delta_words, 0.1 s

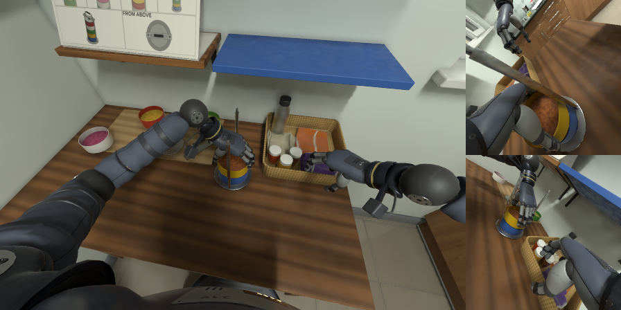R 247 449 270, -14 97 20, -54 -24 80, 59, tips 15 10 125, 24 84 126, 7 84 126, -10 40 66, -21 39 60. L -1 504 360, 0 99 10, -98 -2 20, 96, tips 16 12 122, 21 -106 122, 4 -107 126, -12 -105 123, -28 -102 104. Base. Head 8 52. Camera 596, 0 79 62, 100 0 0

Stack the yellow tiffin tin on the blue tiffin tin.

R right 0t500500500i500500500m500500500r500500500l500500499 L down 2 tipaway 0 close 8t494486501i499508502m501520501r502508502l500500500 B500500500 E501500
